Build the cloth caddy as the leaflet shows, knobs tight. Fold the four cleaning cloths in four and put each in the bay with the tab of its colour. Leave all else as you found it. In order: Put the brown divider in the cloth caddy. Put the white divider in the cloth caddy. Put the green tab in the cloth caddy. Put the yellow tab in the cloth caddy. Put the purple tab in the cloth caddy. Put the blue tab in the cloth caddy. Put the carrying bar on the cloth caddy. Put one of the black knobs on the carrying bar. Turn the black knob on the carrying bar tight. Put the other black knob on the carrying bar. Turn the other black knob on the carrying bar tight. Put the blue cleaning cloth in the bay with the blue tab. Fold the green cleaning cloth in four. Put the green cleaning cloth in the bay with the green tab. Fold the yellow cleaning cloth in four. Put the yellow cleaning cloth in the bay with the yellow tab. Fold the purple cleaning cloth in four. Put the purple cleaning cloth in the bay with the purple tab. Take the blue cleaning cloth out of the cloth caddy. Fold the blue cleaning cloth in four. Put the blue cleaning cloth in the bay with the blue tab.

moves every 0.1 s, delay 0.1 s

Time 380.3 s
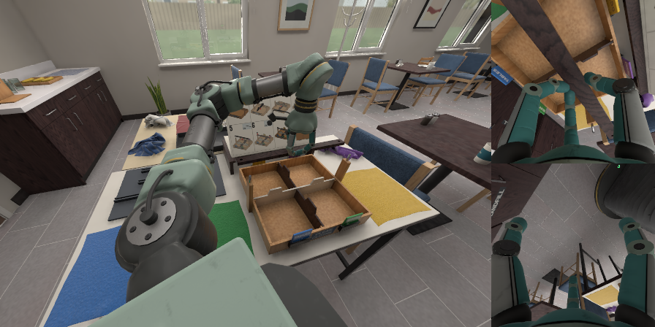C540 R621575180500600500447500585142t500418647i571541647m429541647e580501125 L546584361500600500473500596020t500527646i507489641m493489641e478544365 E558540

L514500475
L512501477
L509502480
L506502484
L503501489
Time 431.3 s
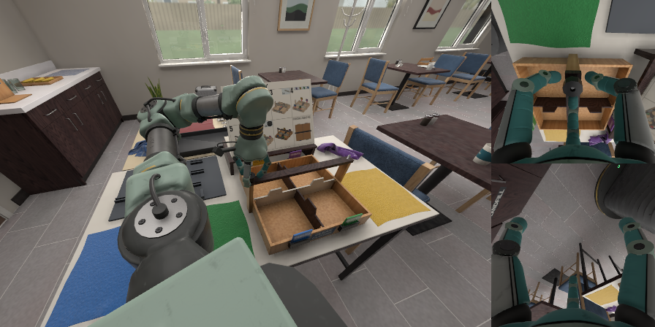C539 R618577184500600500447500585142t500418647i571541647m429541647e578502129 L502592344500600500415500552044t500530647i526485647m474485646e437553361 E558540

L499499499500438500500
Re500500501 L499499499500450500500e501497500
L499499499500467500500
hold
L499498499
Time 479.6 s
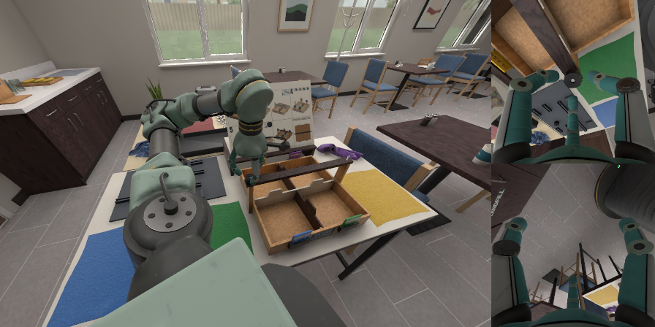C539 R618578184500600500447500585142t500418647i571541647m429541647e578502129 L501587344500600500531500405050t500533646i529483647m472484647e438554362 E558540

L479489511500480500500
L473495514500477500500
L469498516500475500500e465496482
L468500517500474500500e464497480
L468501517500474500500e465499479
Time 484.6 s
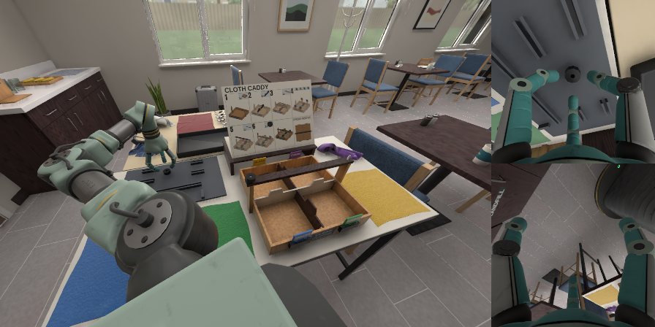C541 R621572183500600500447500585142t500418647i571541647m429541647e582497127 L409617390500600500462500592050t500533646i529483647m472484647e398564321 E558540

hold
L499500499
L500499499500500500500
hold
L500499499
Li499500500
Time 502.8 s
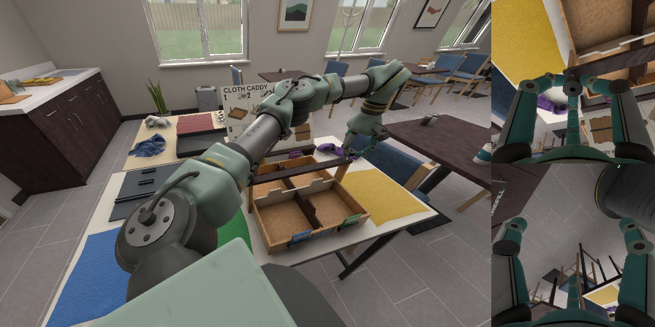C540 R617577183500600500447500585142t500418647i571541647m429541647e576501127 L592588370500600500412500452024t500520645i517490645m483490645e524537349 E558540

hold
hold
hold
L498499500
hold
hold
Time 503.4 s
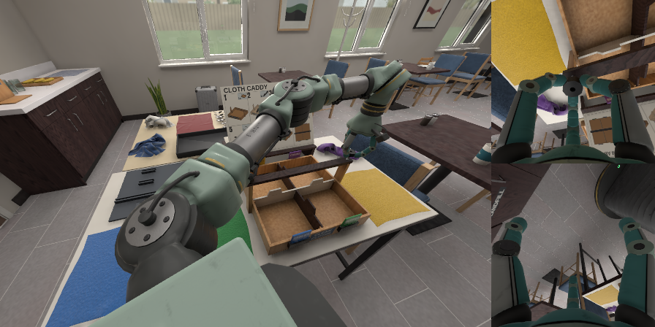C540 R617577183500600500447500585142t500418647i571541647m429541647e576501127 L592589370500600500412500452024t500520645i517490645m483490645e524537349 E558540

hold
L498500500
hold
L498501500
L498502500
L498503500
L498503500
L498503500
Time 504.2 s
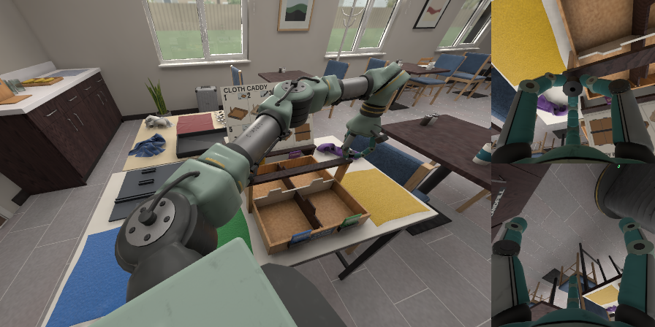C540 R617577183500600500447500585142t500418647i571541647m429541647e576501127 L592590370500600500412500452024t500520645i517490645m483490645e524538350 E558540

L498502500
L498502500
hold
L498501500
hold
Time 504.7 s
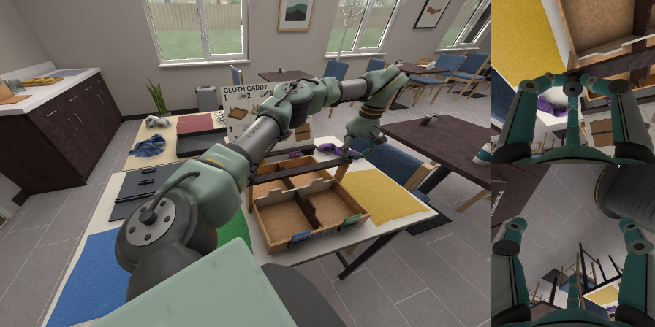C540 R617577183500600500447500585142t500418647i571541647m429541647e576501127 L592591370500600500412500452024t500520645i517490645m483490645e524538350 E558540

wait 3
L499500500
L499501500
hold
L498501500
L498500500
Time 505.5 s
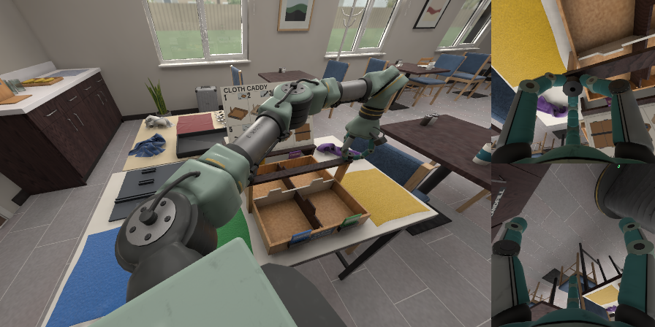C540 R617577183500600500447500585142t500418647i571541647m429541647e576501127 L592592370500600500412500452024t500520645i517490645m483490645e524539350 E558540

hold
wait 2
L498500500500509500500
L498501500500520500500
L498501500500536500500
L498501500500548500500
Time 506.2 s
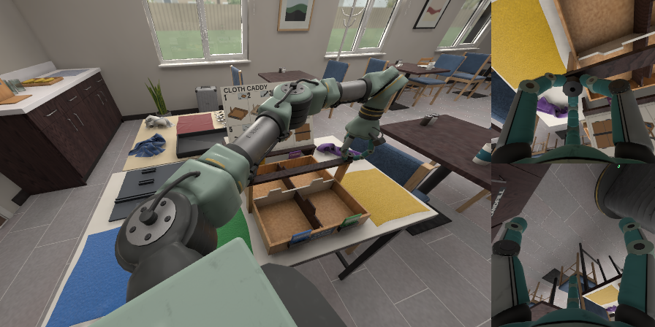C539 R618577184500600500447500585142t500418647i571541647m429541647e577502128 L592592371500600500409500458024t500520645i517489645m482490645e524539351 E558540

L498500500500557500500
L498500500500562500500
L498501500500564500500
L499501500500564500500
L499501500500564500500
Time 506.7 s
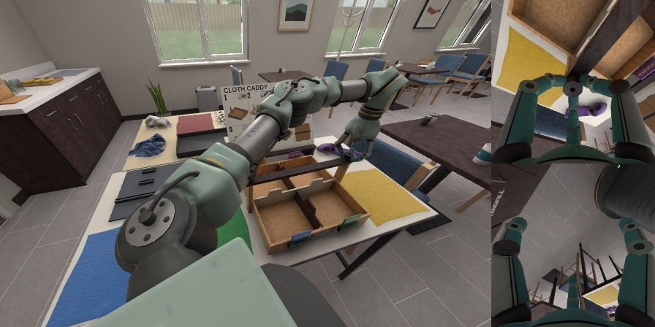C539 R618577184500600500447500585142t500418647i571541647m429541647e577502128 L592592371500600500405500533024t500520645i517489645m482490645e524537351 E558540

L499500500500564500500
L499500500499565500500i479511488m523509487
L499500500500565500500
L499500500500565500500
L499500500500565500500
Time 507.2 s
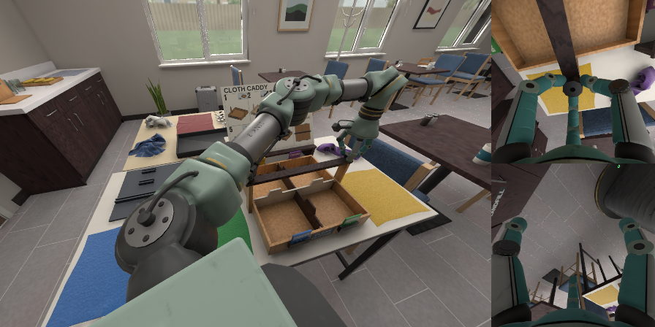C539 R618577184500600500447500585142t500418647i571541647m429541647e578502128 L592592371500600500452500588024t500520645i517489645m482490645e524536351 E558540

L499501499500564500500
L499501499499564500500
L499501499500564500500
L499500499499564500500
L499500499500564500500
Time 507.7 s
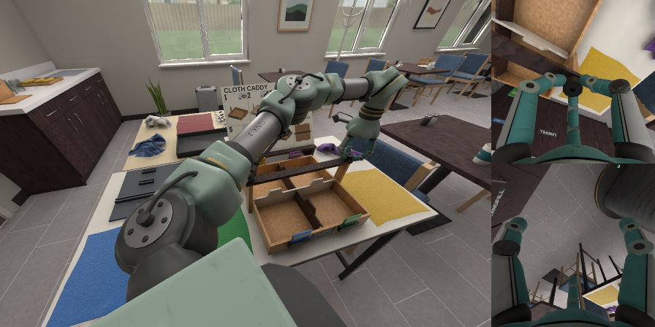C539 R618577184500600500447500585142t500418647i571541647m429541647e578502128 L592592371500600500533500594024t500520645i517490645m482490645e525535350 E558540

L499500499500564500500
L498500499500564500500
L498500499500564500500
L498501499499564500500
L498501499499564500500
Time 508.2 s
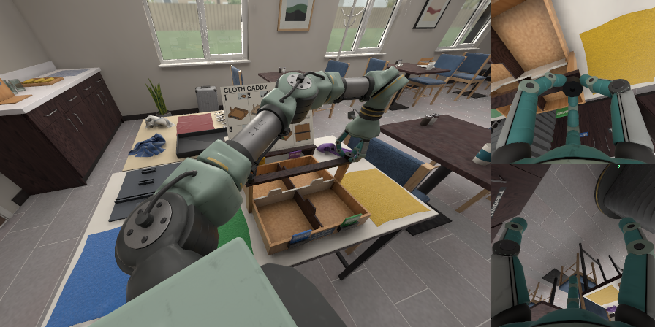C539 R618577184500600500447500585142t500418647i571541647m429541647e577502128 L592592371500600500592500540024t500520645i517490645m482490645e525534350 E558540

L498500499499564500500
L498500499500564500500
L498500499500564500500
L498501499500564500500
L498500499500564500500
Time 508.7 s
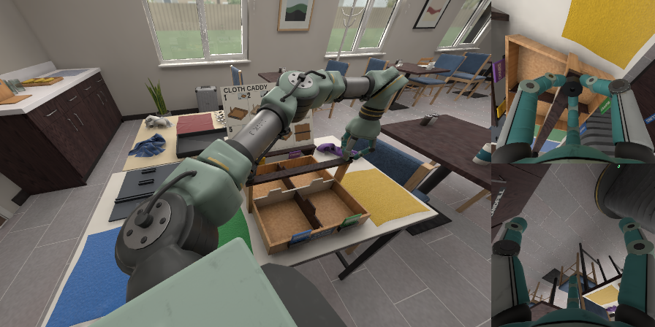C540 R617577183500600500447500585142t500418647i571541647m429541647e576501127 L592592370500600500591500459024t500520645i517490645m482490645e524533348 E558540

L497500499500564500500
L497500499500564500500
L497500499499564500500
L497500499499564500500
L497500500500562500500
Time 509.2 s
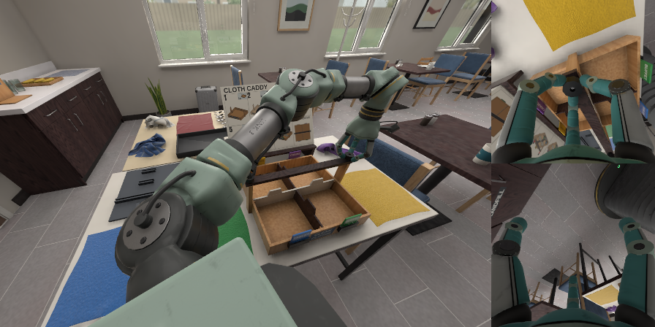C540 R617577183500600500447500585142t500418647i571541647m429541647e576501127 L592592369500600500532500405024t500520645i517489645m482490645e524532348 E558540

L497500500500555500500
L498500500500544500500
L498501500500529500500
hold
hold
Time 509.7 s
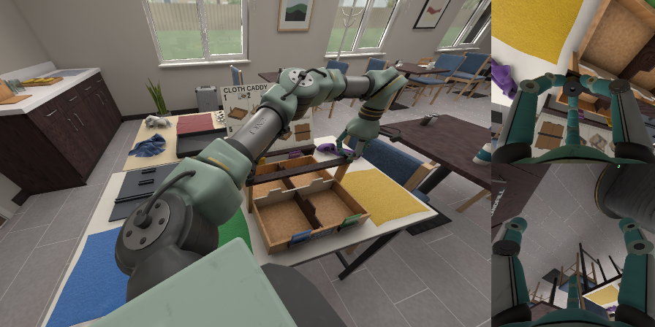C540 R617577183500600500447500585142t500418647i571541647m429541647e576501127 L592592369500600500465500406024t500520645i517490645m482490645e524531348 E558540

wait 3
L498500500t500491496i484508491m518507491
L498499500t500497499i494503498m506503498
Lt500501500i501500500m499500500
Lt500502500i501499500m498499500
Lt500503500i502498500m498498500
Lt500504500i503498500m497498500
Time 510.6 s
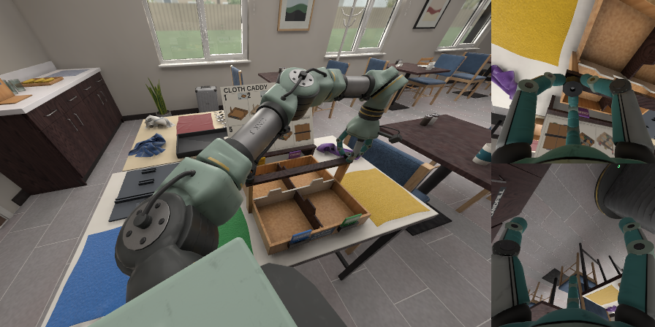C540 R617577183500600500447500585142t500418647i571541647m429541647e576501127 L592592369500600500460500408028t500522645i519489645m480489645e524531348 E558540

Li503498500
L498498499500500500500t500503500i503498500m497498500
L498498499500498500500t500503501i503499501m497498501
L498498499500490500500t500503501i503499501m497498501
L498499499500478500500i503499501
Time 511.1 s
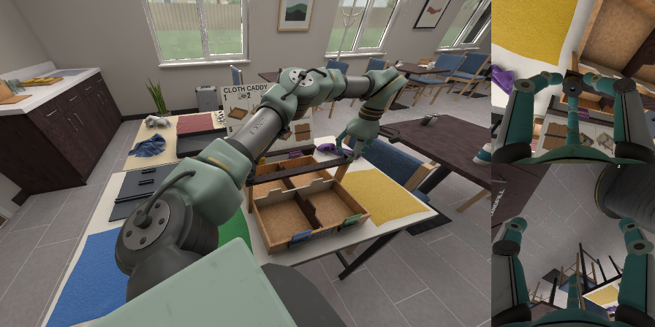C540 R617577183500600500447500585142t500418647i571541647m429541647e576501127 L592592369500600500461500408039t500528646i523486646m476486646e524531348 E558540

L498499500500460500500
L499499500500445500500t500501500
L499499500500435500500
L499499499500430500500
L499499499500428500500
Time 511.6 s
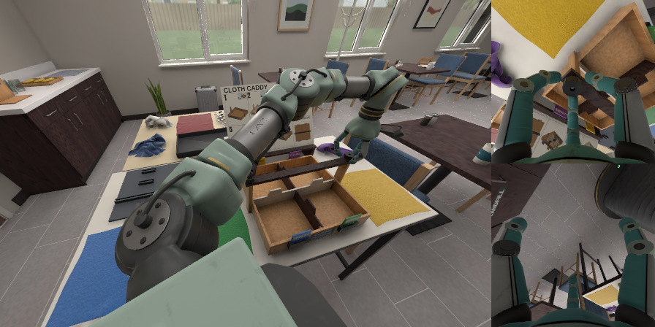C540 R617577183500600500447500585142t500418647i571541647m429541647e576501127 L592592369500600500517500401043t500529646i525485646m475485646e524532348 E558540

L499499499500428500500
L498499500501427500500
L498499500501427500500
L498499500501427500500
L498499500500427500500
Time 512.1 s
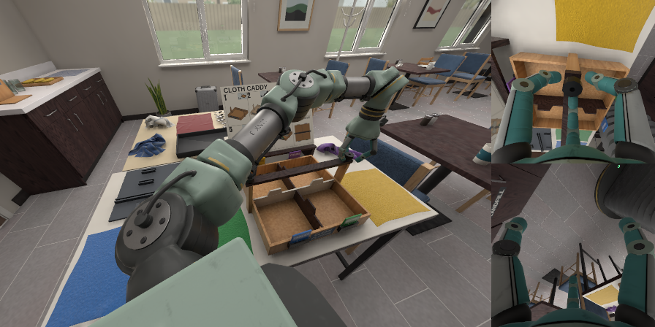C540 R617577183500600500447500585142t500418647i571541647m429541647e576501127 L592592369500600500590500456043t500530646i525485646m475485646e524532348 E558540

L498498500500427500500
L498498501500427500500
L498499500500427500500
L498499500501428500500
L498499500501428500500
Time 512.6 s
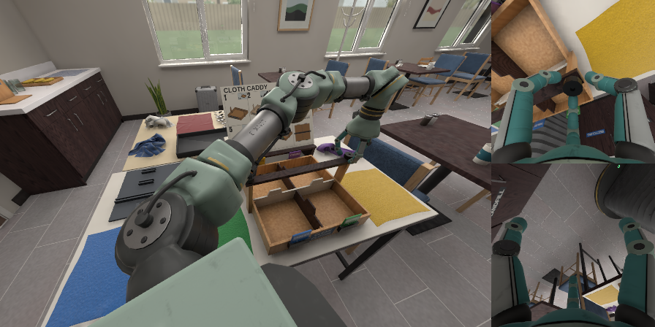C540 R617577183500600500447500585142t500418647i571541647m429541647e576501127 L592592370500600500593500538043t500530646i525485646m475485646e524533348 E558540

L498499500501427500500
L498499500500427500500
L498499500500427500500
L498499500500427500500
L497499500500427500500
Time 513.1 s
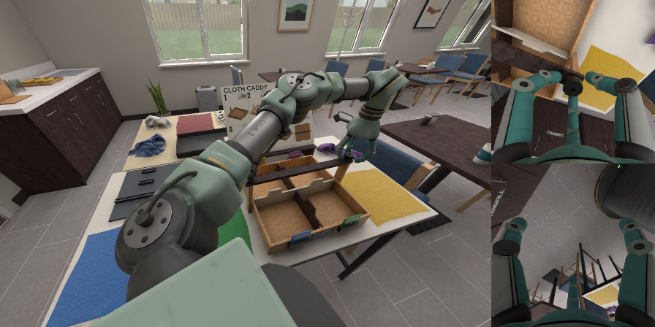C540 R617577183500600500447500585142t500418647i571541647m429541647e576501127 L592592370500600500515500599043t500530646i525485646m475485646e524534349 E558540

L497499499500427500500
L497499499500427500500
L498499499501427500500
L498499499501427500500
L498499500501427500500
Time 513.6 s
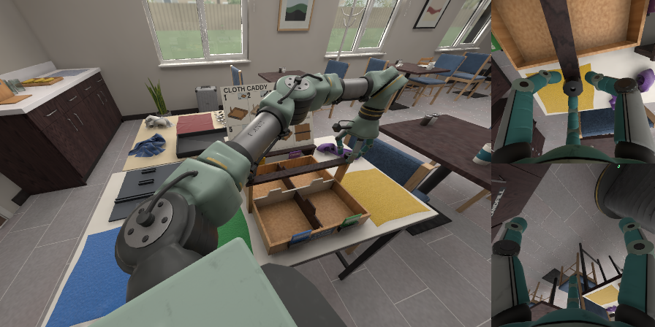C540 R617577183500600500447500585142t500418647i571541647m429541647e576501127 L592592370500600500429500570043t500530646i525485646m475485646e524535349 E558540

L498499499500427500500
L498499499500427500500e503511500
L498499499500429500500
L498499499500438500500
L498499500500450500500
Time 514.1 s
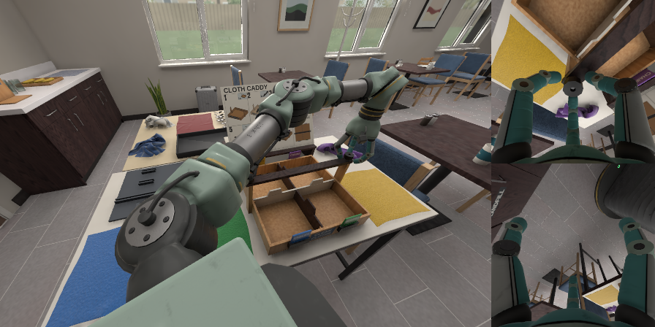C540 R617577183500600500447500585142t500418647i571541647m429541647e576501127 L592592369500600500400500493043t500530646i525485646m475485646e524537350 E558540

L498499500500467500500
hold
L498499499
hold
hold
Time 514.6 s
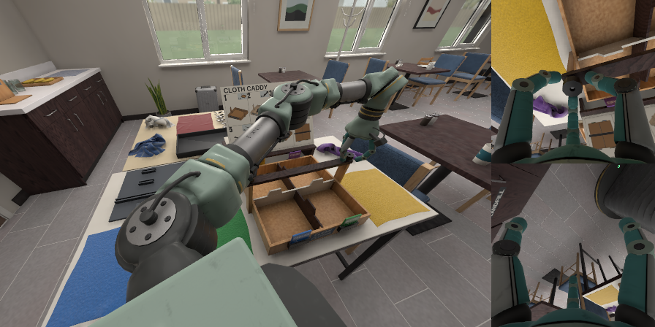C540 R617577183500600500447500585142t500418647i571541647m429541647e576501127 L592592369499600500414499450043t500530646i525485646m475485646e524539350 E558540

hold
Lt500496500i497502500m503502500
hold
Lt500496500i496502500m503502500
Lt500497499i496502499m503502499
Lt500491496i488507495m512507495
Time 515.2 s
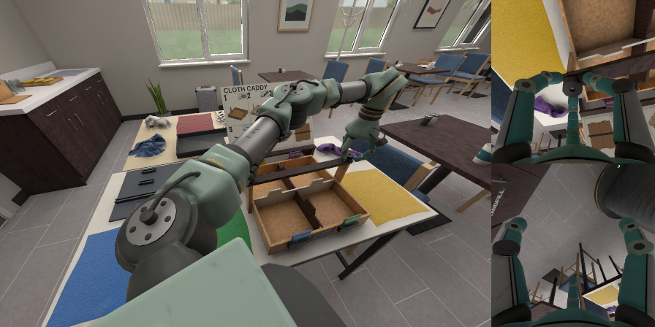C540 R617577183500600500447500585142t500418647i571541647m429541647e576501127 L592592369499600500414499449036t500526646i523487646m477487646e524539350 E558540

Lt500497499i497502499m503502499
Lt500494498i491505496m508505497
Lt500489496i484509492m516509492
Lt500486494i480511489m520511489
Lt500486494i480511489
Lm520511489
Lt500486493i480510488m520511488
Li479511488m521512488
hold
Lt500485493i478511487m522512487
L498498500500501499500
L498499500500509499500
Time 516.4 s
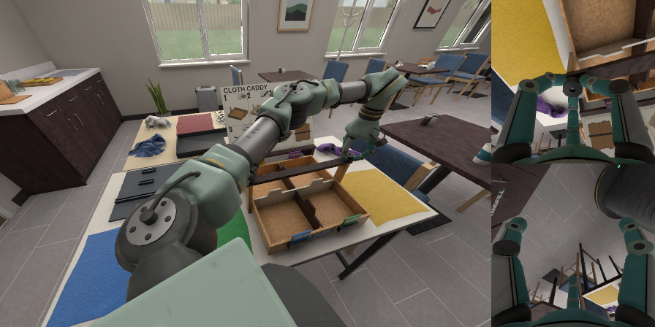C540 R617577183500600500447500585142t500418647i571541647m429541647e576501127 L591592369499600500414499450024t500519644i518490645m482490645e524539350 E558540

L498499500500520499500
L498499500500535500500
L498499500500548500500
L498499500500557500500
L498499501500562500500
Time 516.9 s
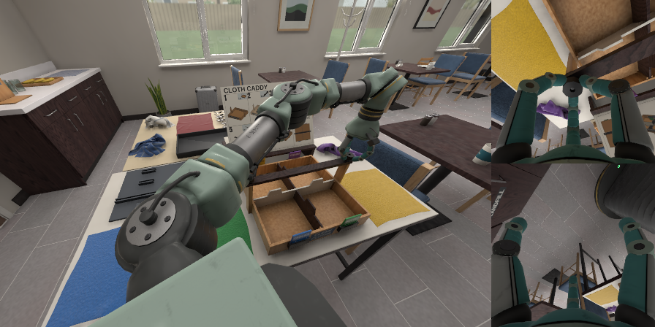C540 R617577183500600500447500585142t500418647i571541647m429541647e576501127 L592592369500600500402500483024t500519644i518490645m482490645e524538350 E558540

L499499501500564500500
L499499500500564500500
L499499500500564500500
L499499500500564500500
L499499500499564500500
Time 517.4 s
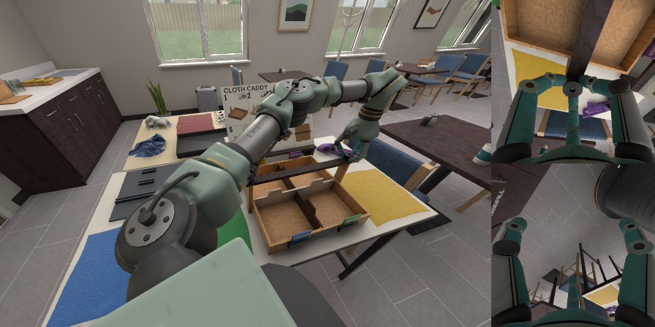C539 R618578184500600500447500585142t500418647i571541647m429541647e578502128 L592593371500600500420499560024t500519644i518490645m482490645e524537351 E558540

L499499500499564500500
L499499500499564499500
L499499500500565499500
L499499499500565499500
L499499499500565500500
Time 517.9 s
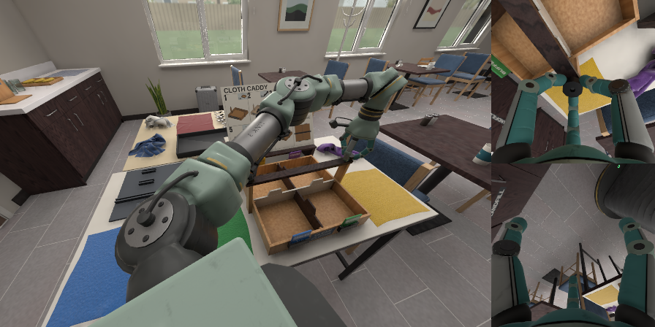C539 R618578184500600500447500585142t500418647i571541647m429541647e578502128 L592593371500600500482500598024t500519644i518490645m482490645e524536350 E558540

L499499499500564500500
L499499499500564500500
L499499499500564500500
L499499498500564500500
L499499498500564500500t500485492i478510487m523511486
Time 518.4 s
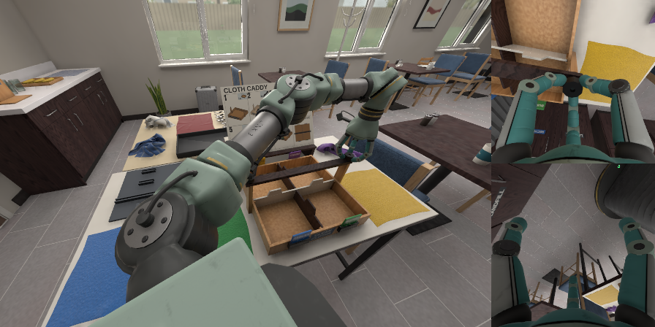C540 R617577183500600500447500585142t500418647i571541647m429541647e576501127 L592592370500600500567500574024t500519644i518490645m482490645e524534349 E558540

L499499498499564500500
L498499498499565500500
L498499498500565500500
L498499498500565500500
L497499498500564500500
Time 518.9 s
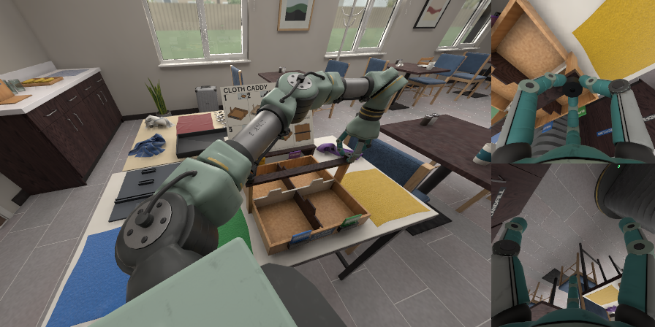C540 R617577183500600500447500585142t500418647i571541647m429541647e576501127 L592592369500600500600500500024t500519644i518490645m482490645e524533348 E558540

L497499498500564500500
L497499498500564500500
L497499499500564500500
L497499499500564500500
L497499499500564500500
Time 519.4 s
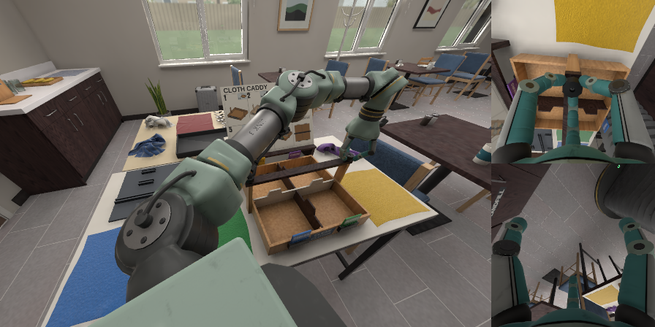C540 R617577183500600500447500585142t500418647i571541647m429541647e576501127 L592592369500600500568500426024t500519644i518490645m482490645e524532348 E558540

L497499499500564500500
L497499500500564500500
L497499500500563500500
L497499500500555500500
L497499500500545500500
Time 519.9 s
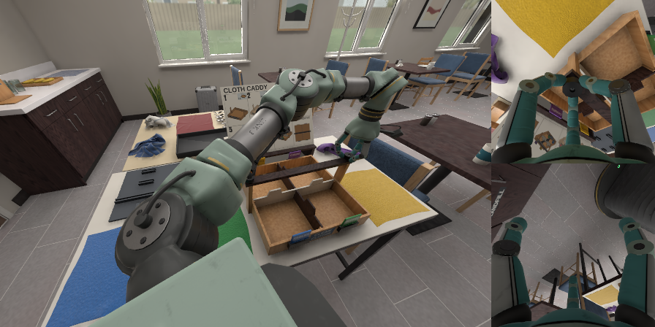C540 R617577183500600500447500585142t500418647i571541647m429541647e576501127 L592592369500600500492500400024t500519644i518490645m482490645e524532348 E558540

L497499500500529500500
hold
L498499500500507500500
hold
hold
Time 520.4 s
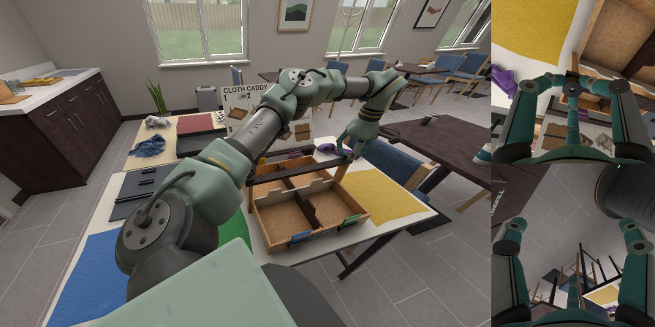C540 R617577183500600500447500585142t500418647i571541647m429541647e576501127 L592592369500600500461500408024t500519644i518490645m482490645e523531348 E558540

hold
Lt500489495i482507491m518508491
Lt500496499i494503498m507503498
L498498500t500501500i501500500m499500500
Lt500502500i502499500m498499500
Lt500503500i502499500m498499500
Lt500503500i502498500m498498500
hold
Lt500503500i503498500m498499500
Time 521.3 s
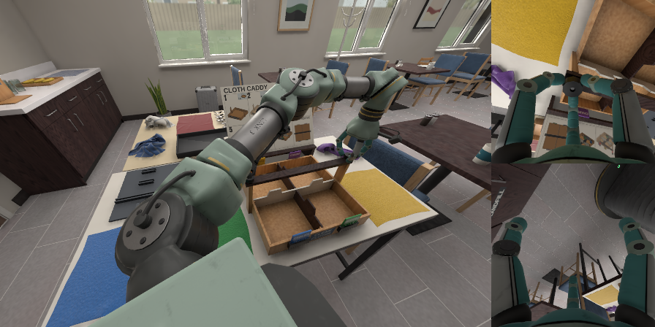C540 R617577183500600500447500585142t500418647i571541647m429541647e576501127 L592592369500600500460500408031t500523645i521488645m479488645e524531348 E558540

Lt500504501i503498501m497499501
Lt500505501i503499501m497498501
Li503499501m497498501
L498499500t500503501
hold
hold
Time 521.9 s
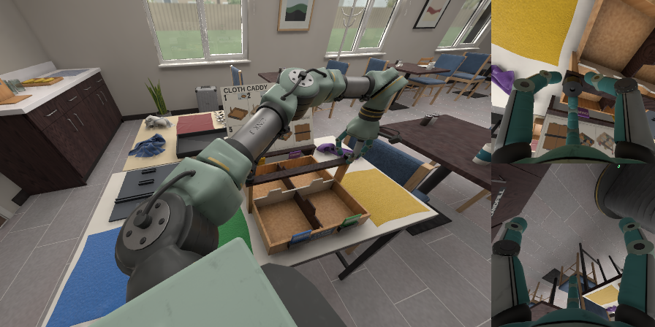C540 R617577183500600500447500585142t500418647i571541647m429541647e576501127 L592592369500600500460500408043t500530646i525485646m475485646e524531348 E558540

L498499499500489500500
L498499499500477500500
L498499499500459500500
L499499499500445500500
L499499499500435500500
L499499500500430500500
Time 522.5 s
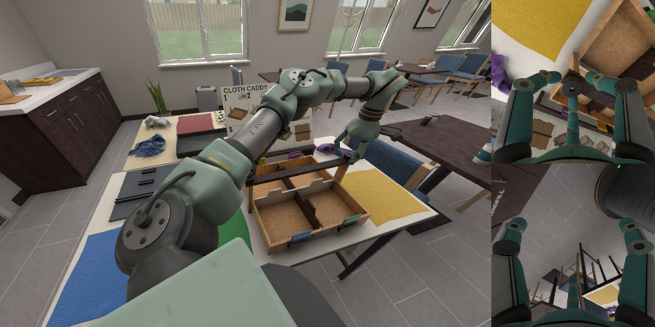C540 R617577183500600500447500585142t500418647i571541647m429541647e576501127 L592592369500600500499500400043t500530646i525485646m475485646e524532348 E558540

L499499500500428500500
L499498500500428500500
L499498500500428500500
L498499500501427500500
L498499500501427500500
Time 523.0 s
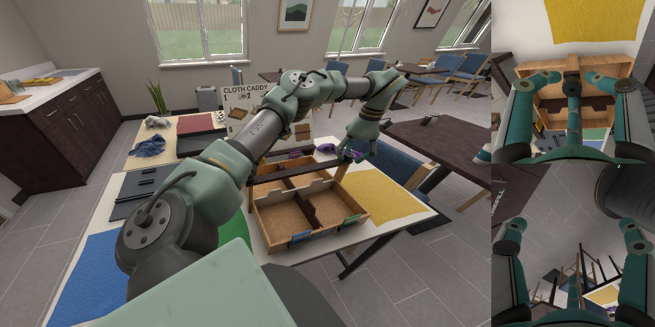C540 R617577183500600500447500585142t500418647i571541647m429541647e576501127 L592592369500600500579500439043t500530646i525485646m475485646e524533348 E558540

L498499500501427500500
L498499501500427500500
L498499501500427500500
L498499501500427500500
L498499500501427500500
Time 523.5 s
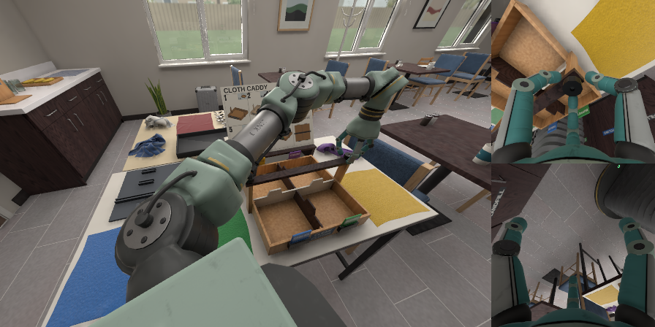C540 R617577183500600500447500585142t500418647i571541647m429541647e576501127 L592592370500600500596500529043t500530646i525485646m475485646e524533348 E558540

L498499500501427500500
L497499500501427500500
L497499500500427500500
L497499499500427500500
L497499499500428500500
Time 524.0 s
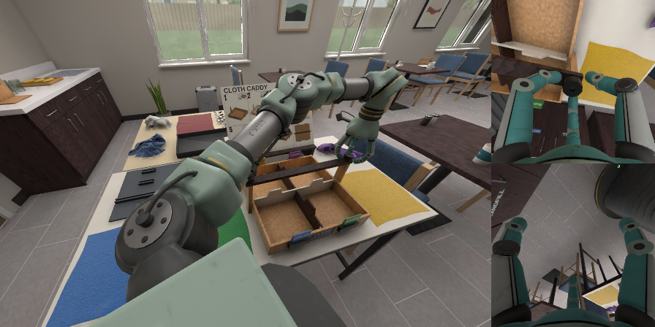C540 R617577183500600500447500585142t500418647i571541647m429541647e576501127 L592592370500600500542500591043t500530646i525485646m475485646e524534349 E558540

L498499499500428500500
L497499500500427500500
L498499500501427500500
L497499500501427500500
L498499499501427500500
